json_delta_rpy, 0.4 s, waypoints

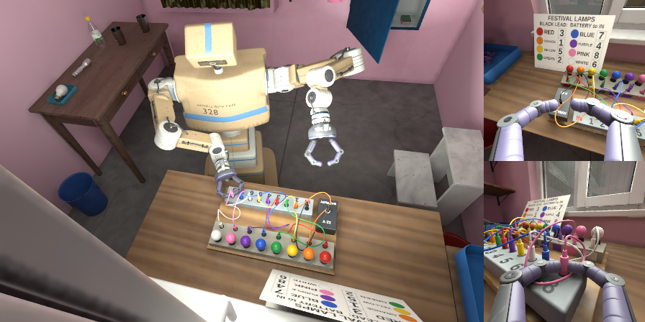R 526 35 62, 95 30 1, 30 -95 -2, 4, tips 0 -11 129, 0 10 129. L 534 371 240, 84 0 -54, 1 -100 0, 17, tips 0 17 130, 0 -16 130. Base. Camera 1097 163 1048, -60 -7 -80, 1 99 -10

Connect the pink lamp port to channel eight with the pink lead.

{"right": {"position": {"x": -0.5, "y": -0.5, "z": -2.9}, "rotation": {"roll": -0.6, "pitch": 0.2, "yaw": 0.0}, "grip": 0.00, "thumb": {"thumb_x": 0.0, "thumb_y": 16.6, "thumb_z": -12.0}, "index": {"index_x": 0.0, "index_y": -26.6, "index_z": -20.0}}, "left": {"position": {"x": -0.2, "y": 0.0, "z": -0.1}, "thumb": {"thumb_x": 0.0, "thumb_y": 0.6, "thumb_z": 0.4}, "index": {"index_x": 0.0, "index_y": -0.3, "index_z": 0.1}}, "base": {"forward": 0.1, "left": -0.1, "turn_left": 0.0}}
